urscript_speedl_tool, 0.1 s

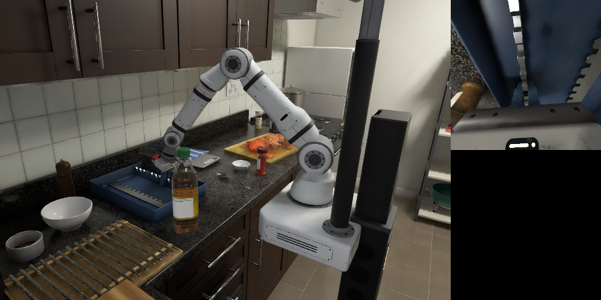R -247 567 1194, -25 95 18, -59 0 -81, 8. Base. Camera 1498, 1 33 94, 100 -2 0

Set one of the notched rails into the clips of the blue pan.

speedl(in_tool([-0.044, 0.063, -0.133, 0.00, 0.00, 0.00]), a=5)
rq_move(255)
set_base([0.000, 0.000, 0.00])
